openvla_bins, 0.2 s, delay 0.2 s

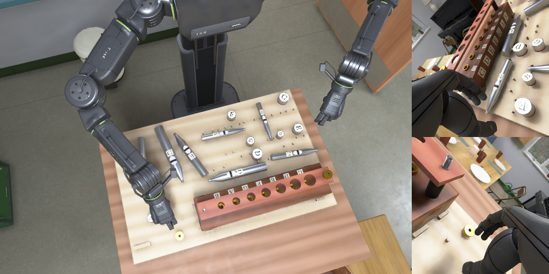R -119 250 1003, 1 32 95, 39 87 -29, 43, tips 13 11 105, 20 67 106, 5 67 105, -9 33 55, -18 33 50. L 395 -77 1062, 1 33 94, 38 -88 30, 33, tips 13 -17 105, 20 -62 106, 5 -63 105, -8 -34 56, -18 -33 50. Base. Camera 1133, -1 -33 -94

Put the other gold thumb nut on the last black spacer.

132 141 132 129 130 133 136 128 128 128 128 128 128 128 128 128 128 128 128 128 128 128 128 128 128 128 128 128 106 128 128 128 128 128 128 128 128 128 128 128 128 128 128 128 128 128 128
